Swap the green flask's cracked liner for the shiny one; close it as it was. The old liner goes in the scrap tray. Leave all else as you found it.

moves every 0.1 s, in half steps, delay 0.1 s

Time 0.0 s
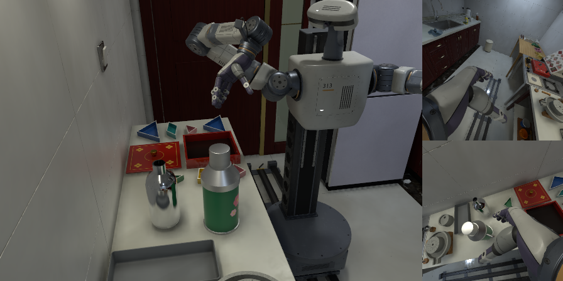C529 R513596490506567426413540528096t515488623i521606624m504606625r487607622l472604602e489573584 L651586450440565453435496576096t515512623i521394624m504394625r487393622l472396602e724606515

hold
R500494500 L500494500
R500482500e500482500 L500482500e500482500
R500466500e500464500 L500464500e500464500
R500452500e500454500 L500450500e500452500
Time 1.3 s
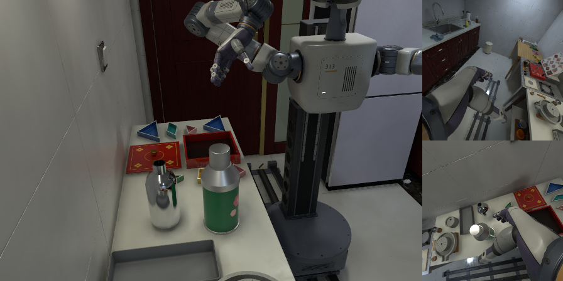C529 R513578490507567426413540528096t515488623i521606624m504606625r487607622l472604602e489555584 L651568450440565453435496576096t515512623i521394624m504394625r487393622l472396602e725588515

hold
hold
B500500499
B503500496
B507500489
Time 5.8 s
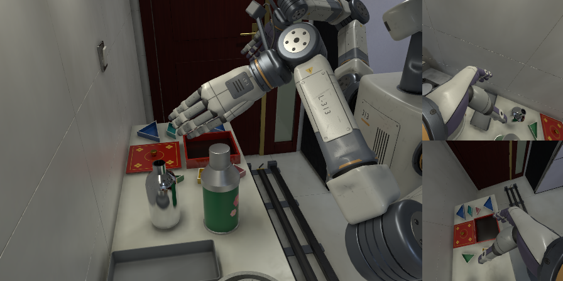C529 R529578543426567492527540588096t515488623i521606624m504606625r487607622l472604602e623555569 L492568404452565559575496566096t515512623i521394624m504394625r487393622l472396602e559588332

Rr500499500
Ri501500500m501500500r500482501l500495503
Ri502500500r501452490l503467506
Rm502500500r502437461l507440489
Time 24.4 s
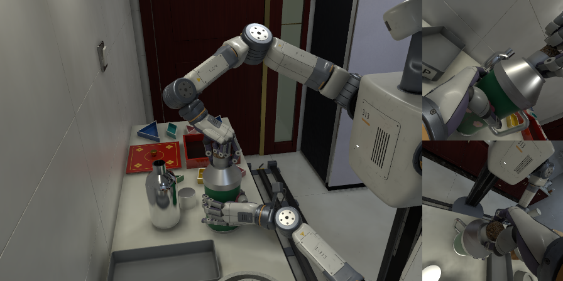C529 R504629458500600500597500474041t513519624i524574625m505574625r490541562l479539556e532564517 L503660456459509591591500542096t501517619i521401623m504400625r486401620l469375583e593673359

R499512498500534500500t506538487i498478494m500480493r500500497l500501498e504512532
R497512499500554500500t507531491i498483496m500483495r500500497l500500498e511514551
R497512499500570500500t509524495i498488498m500487497l500500498
R496512499500586500500t512519497i498492499m499489498r500501497l500501498e528504573
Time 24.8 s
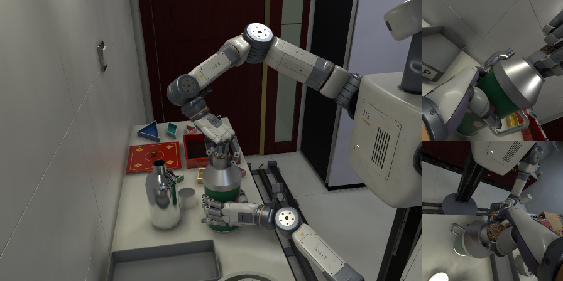C529 R504629458500600500582500443040t507518623i525570625m507575625r490540559l479540553e534564526 L503660456459509591591500541096t502517619i521401623m503400625r486401620l469375583e592673358

R495512497500596500500t515514499i497497500m498491499l500501498e537502578
R494514500500600500500t514512499i497500500m498493499e543500579
R492512501500602500500t510513499i497499500m499493499r499501498l500501499e547496571
R492510501500602500500t507520497i498496500m499490498r499501499e546498563
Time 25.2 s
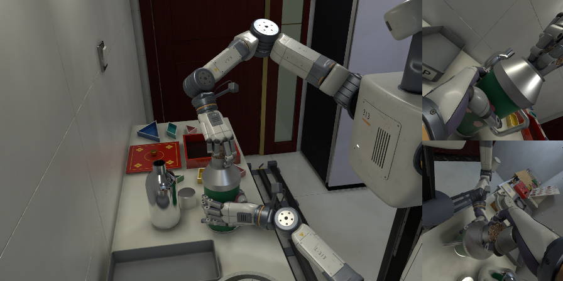C529 R504629457500600500528500404041t517517624i524570625m507574625r490542557l479541551e543564541 L502660456459509591591500541096t502516619i521400623m503400625r486401620l469375583e592673358

R492508501500600500500t503528493i499492498m498486496e547474541
R494506500500598500500t504533491i498487497m498482495e552430504
R494504500501588502500t505532491i498489497
R494504502500556500500t504531492i498492498r500500499
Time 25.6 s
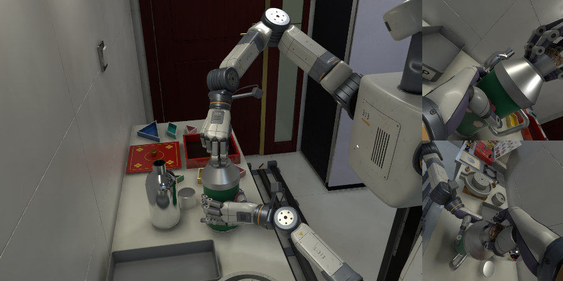C529 R504629457500600500463500407038t513516625i524566624m506573625r489543557l478542551e553552543 L502660456460509591591500540096t503516619i521400623m503400625r486401620l469375583e591673358

Rt508528493i499497499m499486495
Rt510523496i499500500m500489497
Rt511518497i499502501m500491498
Rt507511499m499494499r500500499
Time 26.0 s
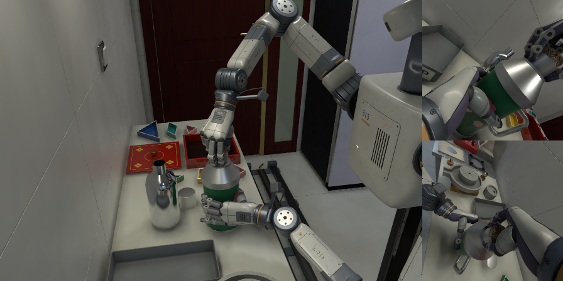C529 R504629457500600500455500410040t514516625i524569625m507574626r490543557l478542551e555548542 L502660456460509591592500540096t503516619i521400623m503400625r486401620l469375583e591673358

Rt500503499i500497499m499497499
R497504503500504500500t496498500i500496499m499500500r500501501
Rt497496500i500499499m499502500r500500501
Rt498495500i500504500m500505500r500500501
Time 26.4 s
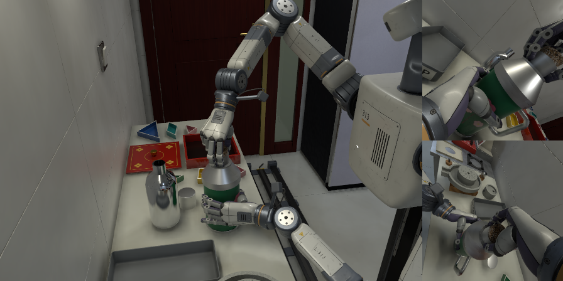C529 R504629457500600500454500411044t512513625i525569625m507575626r490544557l478542551e555548541 L502660456459509591591500541096t503516619i521400623m504400625r486401620l469375583e592673358

Rt501491500i500515500m500513500r500500502l500499501
Rt502495500i499517500m500514500r500497504l501498505
Rt502498500i498513500m499513499r500498504l500499504
Rt502502500i499503500m500501500r500497505l500499506
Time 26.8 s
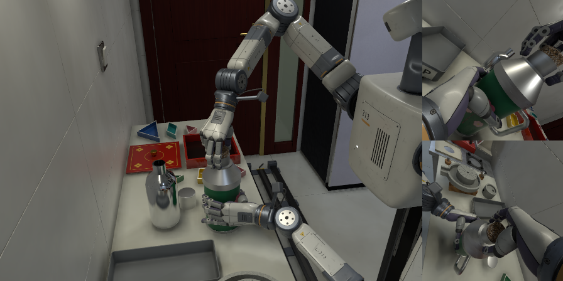C529 R503629457500600500454500411066t514507625i524586625m506589625r490541561l479540555e555548541 L503660456458509591591500542096t502516619i521400623m504400625r486401620l469375583e593674358

R500498500m500496500l500499504
Ri500497500r500499503
R500498500m500497500r500500502
Rr500500502l501500501
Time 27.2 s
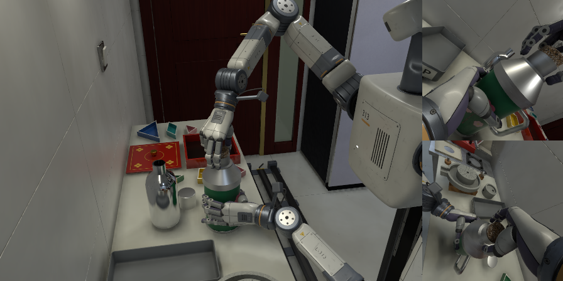C529 R504629457500600500454500411061t515509625i524584625m506585625r490540566l479539559e555548541 L503660456458509591591500542096t502516619i521400623m504400625r486401620l469375583e593674358

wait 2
R498500501t500506500i500493500m500493500
R496500501t500511500i500488500m500488500
Rt500511500i500488500m500488500
Rt500509500i500495500m500495500
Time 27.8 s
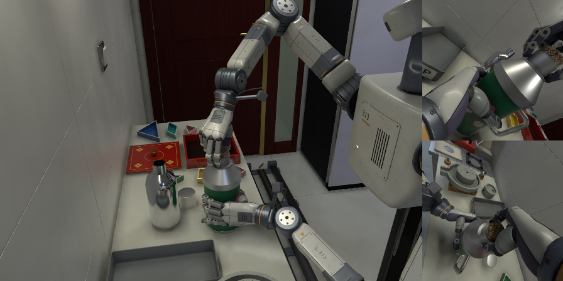C529 R503629457500600500454500411045t515516625i524575625m506576626r490540566l479539559e555548541 L503660456458509591591500542096t502516619i521400623m504400625r486401620l469375583e593674358

Rt501508499i499496500m500496499
Rt502530492i498486497m500486495r500501498l500500498
Rt505547481i497476493m499477490r500500497
Rt505549479i498474492m499475490l501500497
Ri497473492m499474490r500500497
Rt504543483i497475493m500476491r500500497l501501497
Rt503537487i497479494m500479493
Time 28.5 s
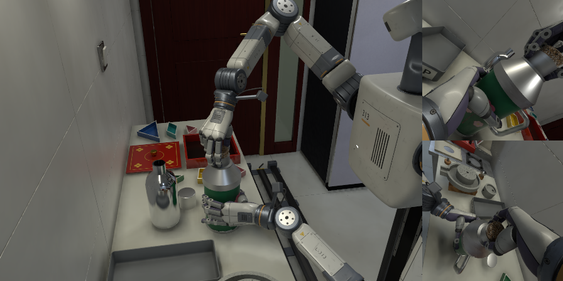C529 R503629457500600500454500411041t515519624i524574625m505575625r490540562l479539556e555548541 L503660456458509590591500542096t502516619i521400623m504400625r486401620l469375583e593674358

Rt503530491i498483496m500483495r500500497l500500498
Rt502521495i499488498m501488497l500500498
Rt501515497i499491498m501491498r500501497l500500498
R500502500t501513498i499492499m501492498r500501497l500501498
R500506500500498500500t500514498l500501498
R500512500500494500500t501521496i498490498m500489497r500501499
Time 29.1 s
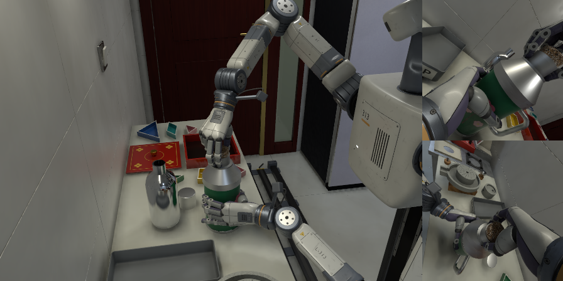C529 R503629457500600500454500411043t515516624i524574625m507574625r490541557l479541552e555548541 L503660456458509590591501542096t502516619i521400623m504400625r486401620l469375583e593674359

R498512501500484500500t502531492i498485497m499485496r500502499l500501499
R499510503500470500500t502538488i498482495m499483494
R499510503502452499500t502541487i498481495m499482494
R499510503502434499500t499540487
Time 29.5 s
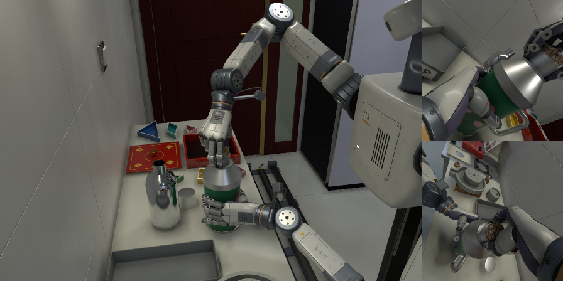C529 R503629457499600500473500404041t521517624i523573625m505572625r490543556l478542551e551557546 L503660456458509590591501542096t501516619i521400623m504400625r486401620l469375583e593674359

R500510500501412497500t495538488m501484495
R501510502501394497500t492535489i499481495m501485495
R501508502499386498500t491532491i499483496m501487496
R499506503499384498500t492529492i499485497m501487496
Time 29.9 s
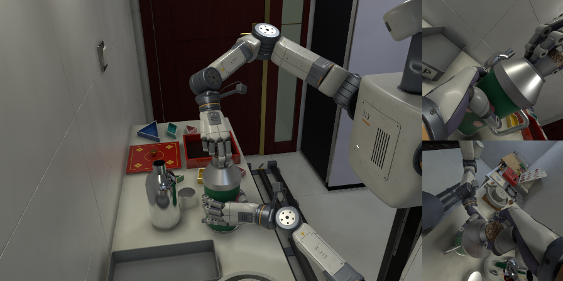C529 R503629457499600500541500409041t517518624i524573625m505574625r490543556l478542551e539571541 L503660456458509590591501542096t502516619i521400623m504400625r486401620l469375583e593674359

R498504501500384500500t496526493i498487497m501487496
R497502499500386500500t498523495i498488498m501487497e450514405
R497500499502388499500t500522495i498489498m500487497
R497498499502386499500t500521496
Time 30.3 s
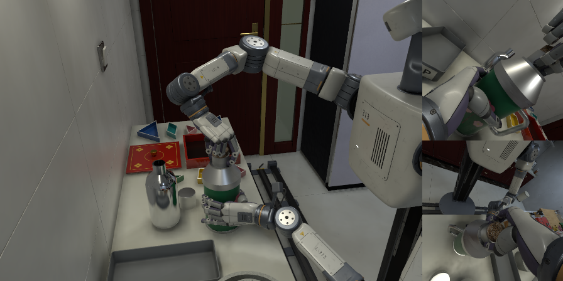C529 R503629458500600499595500469042t513517624i525573625m507575625r490543556l478542551e529575523 L502660456458509590591500542096t502516619i521400623m504400625r486401620l469375583e593674359

R497498499500386500500e480492414
R499500498500386500500t501525494i498487497m500486496e496460417
R499500498501386502500t502528493i498486497m500485496e510436423
R499498498501386502500t502529493m500484496e518434435
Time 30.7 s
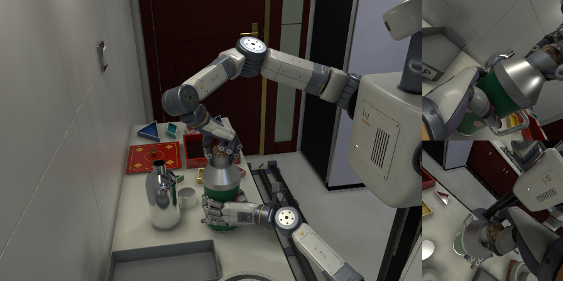C529 R503629457500600499588500548042t513517624i525573625m507575625r490543556l478542551e528568507 L502660456458509590591500542096t502516619i521400623m504400625r486401620l469375583e593674359

R499498498503388501500t503530492i497485496m499484495e522446457
R499498498501388502500e520456479
R500498500500386500500e525450494
R500500500500386500500
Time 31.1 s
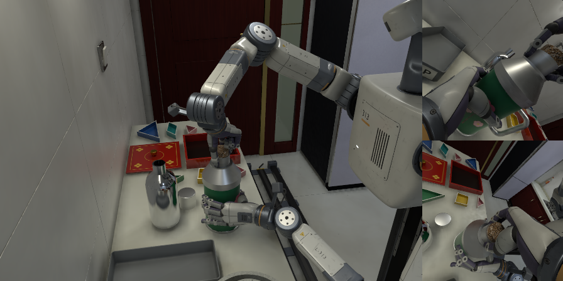C529 R503629458500600500524500597042t514517624i524573625m506575625r490543556l478542551e533558501 L502660456458509590591500542096t502516619i521400623m504400625r486401620l469375583e593674358

R499498498500388500500t502531492e523466532
R499498498500388500500
R500500500501388502500t502530492
R500498500498388501500i498485497
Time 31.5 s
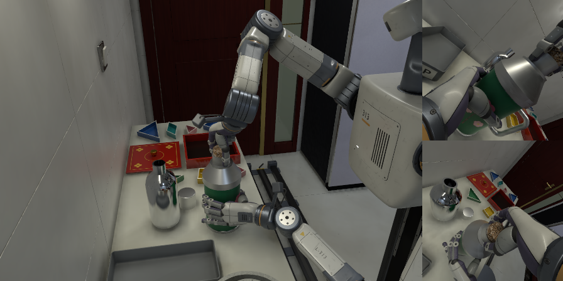C529 R503628457500600500445500583042t514517624i524573625m506574625r490543556l478542551e537553511 L503660456458509591591500542096t502516619i521400623m504400625r486401620l469375583e593674359

R500500500500390500500t502529493i498486497m501485496
R500500500500390500500
R502498499500388500500
R501500502498390501500t502527493m500486496
